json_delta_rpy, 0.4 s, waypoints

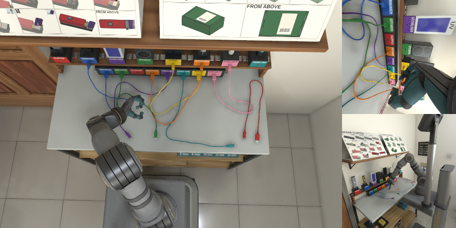R 439 62 151, 1 -74 -68, 100 -5 7, 14, tips 14 20 90, 14 58 91, 6 36 62. Base. Camera 117 -52 1145, 29 1 -96, 2 -100 0

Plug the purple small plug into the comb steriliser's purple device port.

{"arm": {"position": {"x": -50.7, "y": 61.1, "z": -56.5}, "rotation": {"roll": 1.6, "pitch": 3.1, "yaw": -30.3}, "grip": 0.19, "thumb": {"thumb_x": 0.6, "thumb_y": -0.4, "thumb_z": 0.0}, "index": {"index_x": -0.1, "index_y": 0.2, "index_z": 0.2}, "middle": {"middle_x": 0.0, "middle_y": 0.0, "middle_z": 0.1}}, "base": {"forward": -0.1, "left": 0.0, "turn_left": 0.0}}
